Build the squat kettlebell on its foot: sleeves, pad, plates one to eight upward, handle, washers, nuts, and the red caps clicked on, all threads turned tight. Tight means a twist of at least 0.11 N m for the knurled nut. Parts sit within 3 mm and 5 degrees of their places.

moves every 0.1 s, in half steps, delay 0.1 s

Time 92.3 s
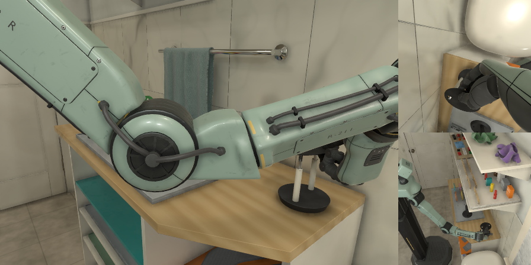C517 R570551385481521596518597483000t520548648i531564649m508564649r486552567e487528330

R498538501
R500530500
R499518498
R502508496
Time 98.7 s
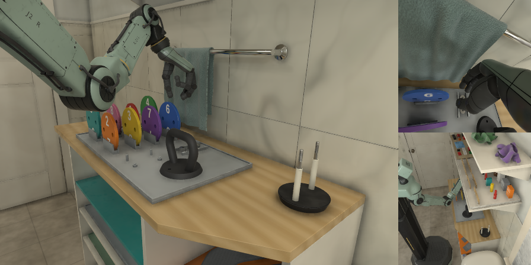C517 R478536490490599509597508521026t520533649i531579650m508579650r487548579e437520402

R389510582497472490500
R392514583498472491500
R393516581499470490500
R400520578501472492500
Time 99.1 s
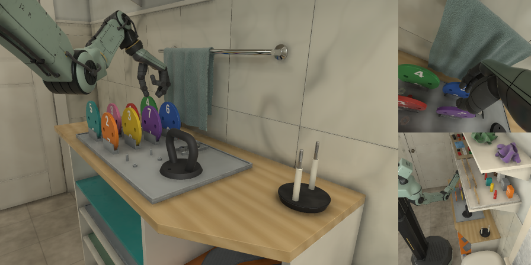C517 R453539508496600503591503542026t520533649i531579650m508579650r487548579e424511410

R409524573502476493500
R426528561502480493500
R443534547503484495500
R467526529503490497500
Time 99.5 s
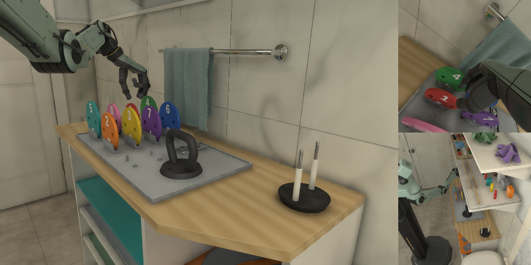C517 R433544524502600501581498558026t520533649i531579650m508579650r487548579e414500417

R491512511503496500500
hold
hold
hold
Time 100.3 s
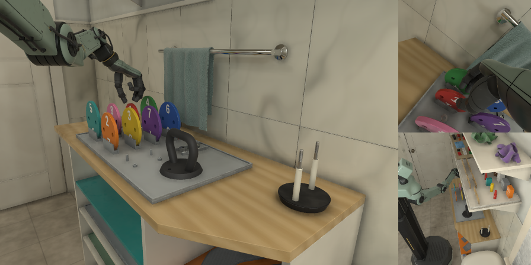C517 R429548528503600502578496562026t520533649i531579650m508579650r487548579e412497419

hold
hold
R502512499t500503500i500498501m500497500
R503526500t500506500i500496501m500495500
R503530500i500495500m500494500
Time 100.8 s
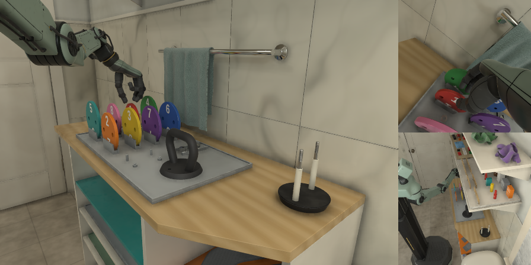C517 R429548528503600502578496562025t520534649i531579650m508578650r487548579e412497418

R503528500t499506500i500493500m500494500
R503528497t499506500i500493500m500494500
R503526497t500505500i500494500m500494500
R503516500t500506499i500493499m500494499
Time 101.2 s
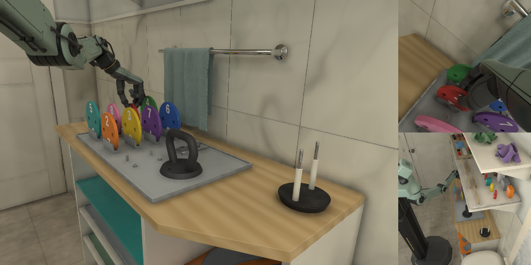C517 R430555528503600502578496562011t519541649i531571651m508571650r487548579e412497418

Rt500502499i499497499m500499499
Rt502516494i498492497m499494496r500501499
Rt504530488i497487494m498488493r500500497
R500500500502500499500t505538482i496482492m498483491r500500496
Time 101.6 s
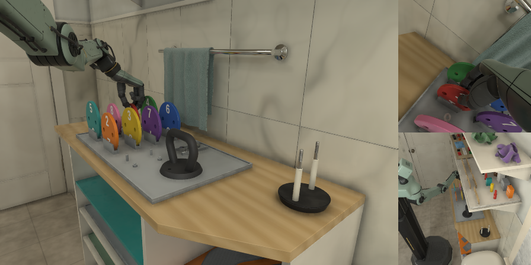C517 R430557528503600502578496562006t519543649i531568650m508568650r487548579e413497418

hold
Rt505536483r500500497
Ri497481492r500500497
Rr500500497
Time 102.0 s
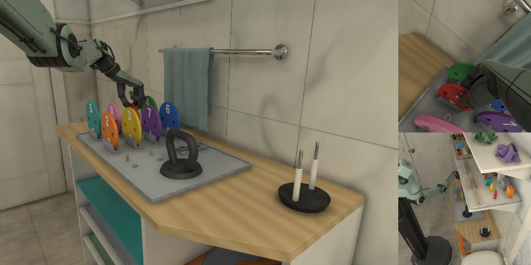C517 R430557528504600503578495562004t518545648i529568650m507568649r487548574e412498418

R500494500r500501497
R500472500r500501497
R502444499
R505416496500496503500r500501497
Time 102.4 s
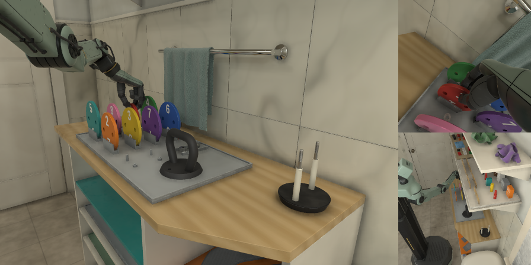C517 R430555528504600502578496562004t518545648i530568650m507568649r487549571e412499418

R512402490497490505500
R529402478491478508500
R543408471486468512500r500502499
R549422465482464513500
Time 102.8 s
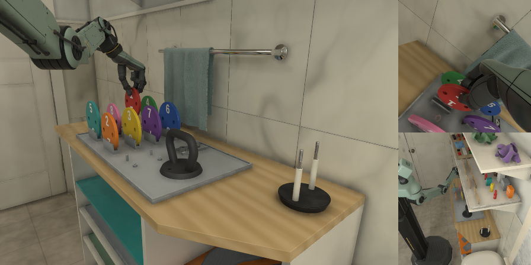C517 R433538525500600500573500569004t519545648i530568650m507568649r487550568e416500417

R549430465481462511500
R548442464481460511500
R547448465481462511500
R545458467478462508500
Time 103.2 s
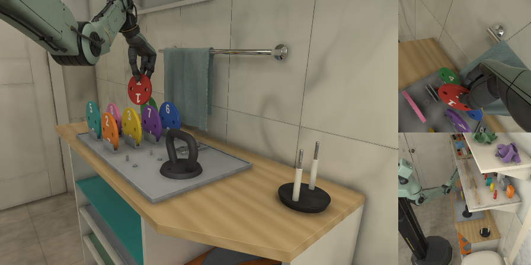C517 R443524517494599485550516585004t519545648i530568650m507568649r487552567e428496419

R545464467478462505500
R542472466478462505500
R539478466478462505500
R539486466479464503500t504535484
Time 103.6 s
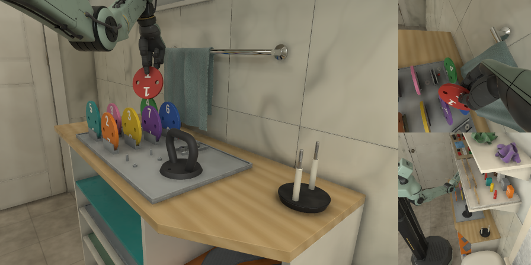C517 R454518508497594466519534592004t519545648i530568650m507568649r487552567e439484421

R539492466479464500500
R539500466477464498500
R538508465478464495500
R538514462476464494500
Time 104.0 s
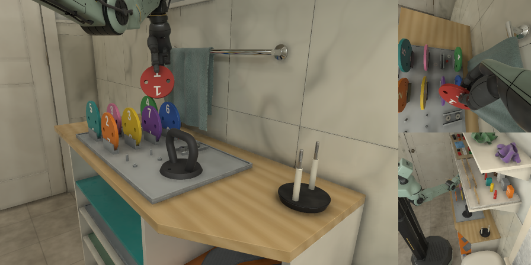C517 R463517501507588453496547588004t518545648i530568650m507568649r487552567e444478422

R540518460475464492500
R543526458475466490500
R546532455474468488500
R551538451473470487500
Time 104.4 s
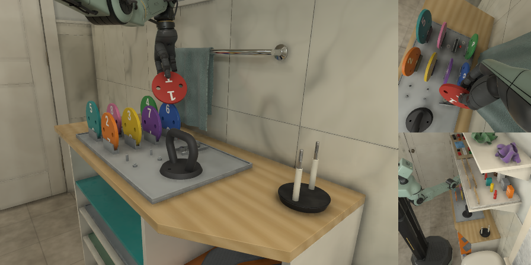C517 R474524491529576442475565572004t518545648i530568650m506568649r487552567e446473423

R554538449473472484500
R560544444472472482500
R566544438470474478500
R572544433469478476500
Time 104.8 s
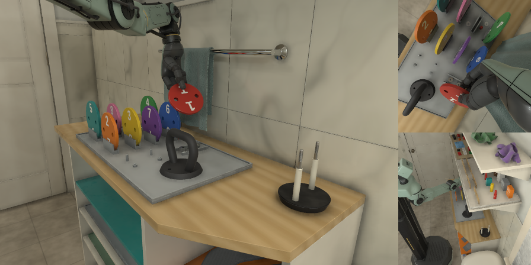C517 R487532481548561437470579553004t518545648i530568650m506567649r487552567e447477422

R576542429471480475500
R579534427472484474500
R581526420472488474500
R583512418474492475500t503536483m500485493
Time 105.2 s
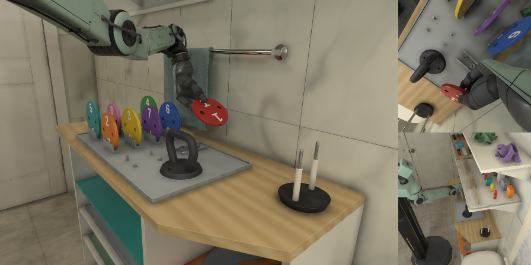C517 R505541466567537435478593530004t518544649i530567650m506567649r487552567e449493416

R582502417478494477500
R582492417480498480500
R580484415480502480500
R579476414482502482500
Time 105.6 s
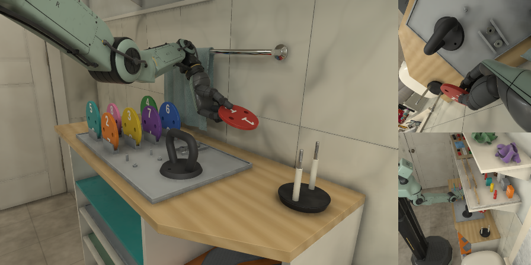C517 R524542447574516434491599514004t518544649i530567650m506567649r487552567e453507406

R578476412484504485500
R575476409487506488500
R571480405488508489500
R566492401489508491500
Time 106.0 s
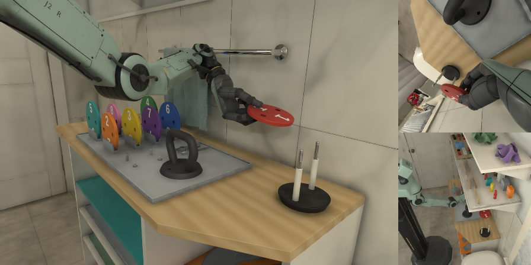C517 R541537428573502431500600503004t518544649i530567650m506567649r487552567e460515397

R560506401492508494500
R546518413495508497500
R531522429496506498500
R514514461
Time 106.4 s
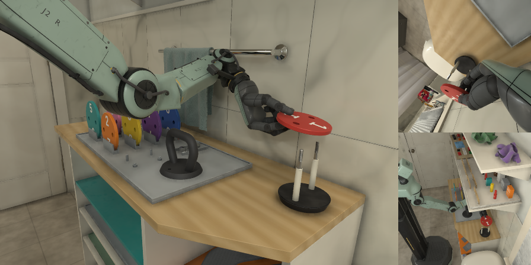C517 R554539407568496427503600497004t518544649i530567650m506567649r487552567e465521386

R501502489
R497496500
R498496501497502497500
hold
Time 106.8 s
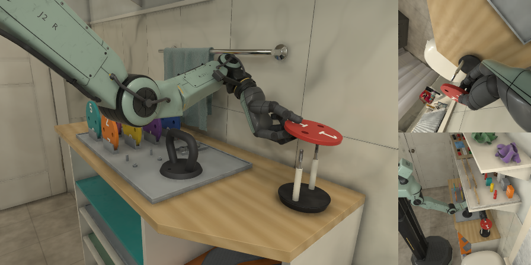C517 R556541402568496427502600497004t518544649i530567650m506567649r487552567e466524383

hold
hold
hold
R497494497
R496494495
